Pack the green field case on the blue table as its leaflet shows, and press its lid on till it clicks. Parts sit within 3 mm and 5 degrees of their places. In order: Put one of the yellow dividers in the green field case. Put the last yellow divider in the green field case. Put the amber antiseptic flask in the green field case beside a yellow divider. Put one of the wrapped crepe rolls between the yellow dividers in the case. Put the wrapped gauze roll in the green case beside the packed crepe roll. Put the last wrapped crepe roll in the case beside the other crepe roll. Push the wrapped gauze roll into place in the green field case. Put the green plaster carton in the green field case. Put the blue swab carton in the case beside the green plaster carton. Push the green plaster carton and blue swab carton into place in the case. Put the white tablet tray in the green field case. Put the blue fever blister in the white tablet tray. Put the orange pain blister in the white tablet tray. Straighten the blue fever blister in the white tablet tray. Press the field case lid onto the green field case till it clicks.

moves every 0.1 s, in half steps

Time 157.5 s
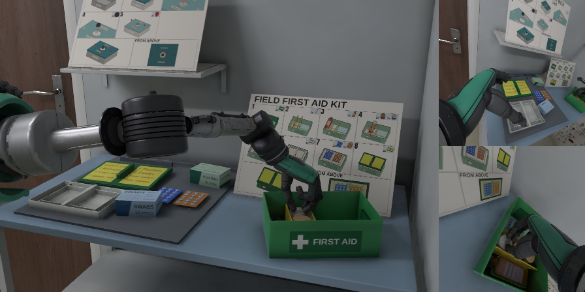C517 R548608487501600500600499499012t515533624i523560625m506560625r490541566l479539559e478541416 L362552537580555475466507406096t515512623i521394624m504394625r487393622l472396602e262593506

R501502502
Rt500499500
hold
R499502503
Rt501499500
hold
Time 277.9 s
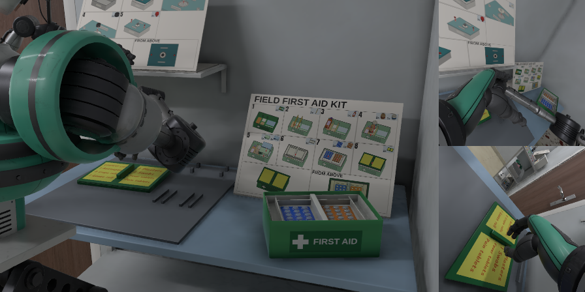C517 R432602569508596525406499535026t515526624i524567625m507567626r490540566l479539559e480564471 L438528528571555456443507418096t515512623i521394624m504394625r487393622l472396602e330565517

R468536526502490495500
R491528509
hold
hold
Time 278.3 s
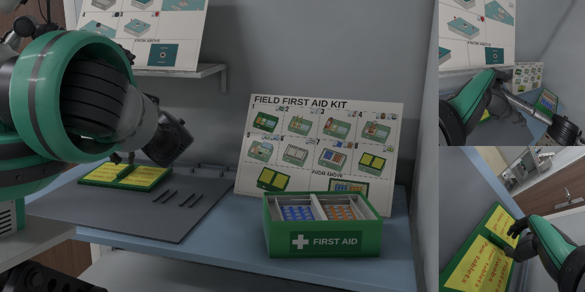C517 R429606571509596526405500532026t515526624i524567625m507567626r490540566l479539559e474562474 L438528528571555456443507418096t515512623i521394624m504394625r487393622l472396602e330565517

R500500500
R500502500
R502512504498498501500e496490506
R505522506496498500500e492484510
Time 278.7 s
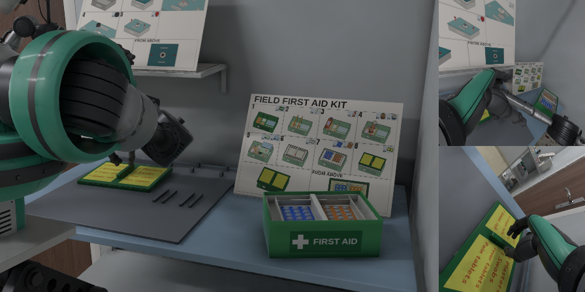C517 R430608572509596525405500532026t515526624i524567625m507567626r490540566l479539559e473562474 L438528528571555456443507418096t515512623i521394624m504394625r487393622l472396602e330565517

R505526506e491488509
R502524504e495498504
R500520500
R499516498e500498500
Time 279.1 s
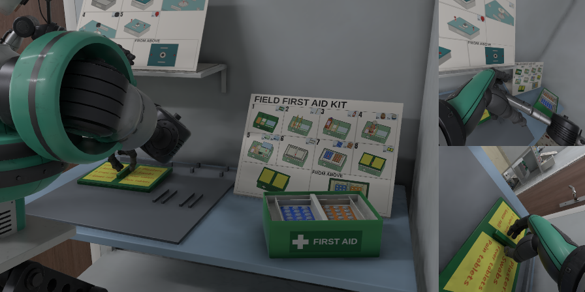C517 R430613572509597524405501532026t515526624i524567625m507567626r490540566l479539559e472561476 L438528528571555456443507418096t515512623i521394624m504394625r487393622l472396602e330565517

R499510498e502496499
hold
hold
hold
Rt500501500i500498500m500496499
